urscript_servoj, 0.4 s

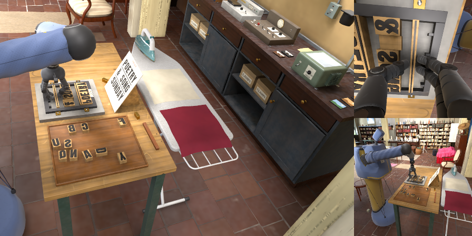R joints 106 5 -109 117 -67 6 19, 545 148 910, 0 1 -100, -100 -3 0, 16, tips 0 -20 177, 15 19 178, -15 19 178. Torso joints 678. Base. Camera 506 -1172 1917, 40 65 -64, 91 -38 18
servoj([1.8481, 0.0854, -1.8963, 2.0336, -1.1719, 0.1125, 0.3251])
rq_move(228)
set_thumb([0.000, -0.020, 0.177])
set_index([0.015, 0.019, 0.178])
set_middle([-0.015, 0.019, 0.178])
set_torso([0.678])
set_base([0.000, 0.000, 0.0000])

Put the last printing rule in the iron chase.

servoj([1.8546, 0.0882, -1.8902, 2.0361, -1.1754, 0.1201, 0.3261])
rq_move(225)
set_thumb([0.000, -0.021, 0.177])
set_base([0.000, 0.000, 0.0001])
